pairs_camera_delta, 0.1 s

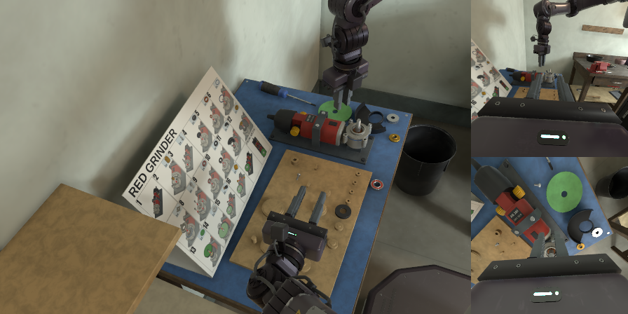R 285 -146 1118, 11 64 76, 85 -46 26, 19. L 150 77 823, 43 -71 55, 89 26 -36, 30. Base. Camera 898, -12 -65 -75

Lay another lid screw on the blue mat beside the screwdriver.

R: position x=+19 y=+21 z=-10 rotation rx=+1.9 ry=+14.4 rz=+15.9 | L: position x=+0 y=+0 z=+0 rotation rx=+0.0 ry=-0.1 rz=+0.0 | base forward=+0 left=+0 turn_left=+0.0
